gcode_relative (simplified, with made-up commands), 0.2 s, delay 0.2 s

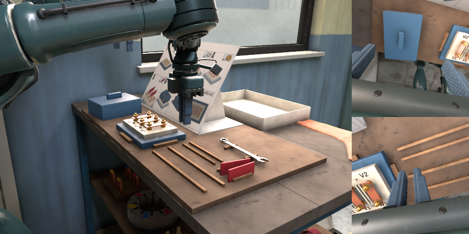R 507 -74 101, 0 0 -100, -10 -100 0, 12. L 498 321 266, 0 0 -100, 0 -100 0, 110. Base. Camera 79 -711 355, 50 81 -31, 85 -53 0

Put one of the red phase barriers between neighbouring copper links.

T1 G91 G1 X5.4 Y-45.7 Z-2.5 A0.2 B-0.1 C-1.3 S12.3
